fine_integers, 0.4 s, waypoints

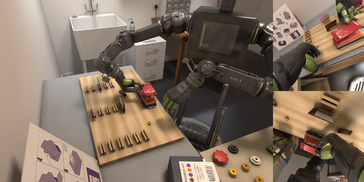R 385 -270 107, -52 85 -12, 2 -13 -99, 0, tips 15 40 124, 23 54 125, 6 53 125, -10 43 56, -22 42 51. L 430 -89 88, -9 -11 -99, -80 61 0, 35, tips 15 -22 125, 21 -71 125, 4 -72 126, -12 -73 122, -27 -75 109. Base. Camera 1046 66 618, -71 -39 -59, -48 88 0
38520,-27004,10712,-16623,-4219,4452,0,1450,3995,12429,2321,5354,12519,632,5290,12536,-1005,4333,5624,-2187,4161,5131,42969,-8878,8829,13360,-26950,925,3488,1458,-2165,12457,2094,-7149,12525,409,-7159,12579,-1244,-7272,12164,-2721,-7482,10907,0,0,0

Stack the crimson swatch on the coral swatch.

38635,-27021,9724,-16916,-4137,4697,0,1545,5301,11941,2237,4674,12212,566,4574,12189,-1017,4358,5614,-2138,4116,5181,42966,-8878,8831,13359,-26950,926,3515,1467,-2134,12462,2091,-7180,12566,411,-7153,12583,-1247,-7304,12167,-2714,-7468,10907,-6,-7,4
